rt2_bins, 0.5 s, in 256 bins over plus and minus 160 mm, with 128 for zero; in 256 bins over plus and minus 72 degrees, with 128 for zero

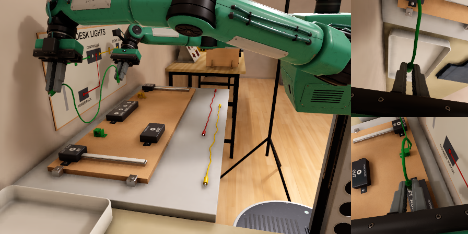R 772 38 185, 8 70 -71, 99 -12 0, 10. L 774 423 248, -2 51 -86, -100 -4 0, 10. Base. Camera 331 992 425, 20 -90 -37, -98 -22 -1

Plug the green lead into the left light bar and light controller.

0 127 126 128 128 128 128 255 127 126 129 128 128 128 255 128 128 128
